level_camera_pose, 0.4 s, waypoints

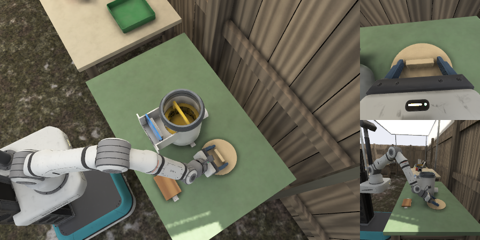R 179 1207 294, 70 55 46, 55 1 -84, 90. Camera 1237, 0 93 36, 100 0 0
R545802324570555546555501416090

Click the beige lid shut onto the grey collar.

R545802323569555547555501417057
